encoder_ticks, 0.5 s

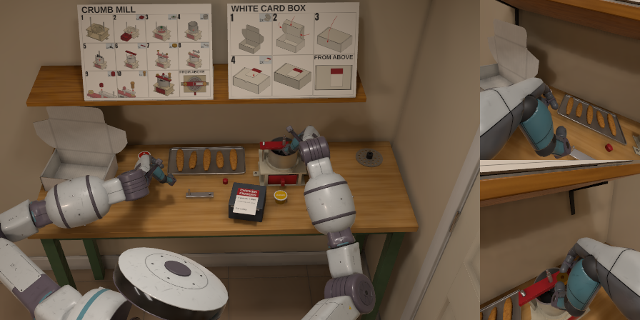R joints 102 21 -37 81 40 -73 70, 1008 -53 1019, 25 61 -75, 93 -36 2, 11, tips 24 35 133, 26 77 135, 9 56 79. L joints 115 73 -74 126 40 -73 129, 774 326 974, 58 -41 -70, -58 -82 1, 26, tips 24 -26 134, 25 -91 136, 9 -54 92. Torso joints 283. Base. Camera -400 -335 2303, 69 23 -69, 32 -95 1
3209,2291,1626,2970,2501,1222,2841,11,24,35,133,26,77,135,9,56,79,3359,2875,1204,3479,2500,1219,3513,26,24,-26,134,25,-91,136,9,-54,92,283,0,0,2048

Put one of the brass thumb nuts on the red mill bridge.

3241,2278,1631,2854,2522,1278,2772,0,25,42,131,27,69,132,9,56,79,3360,2876,1205,3480,2502,1219,3512,26,24,-26,134,24,-91,136,9,-54,92,282,0,0,2048
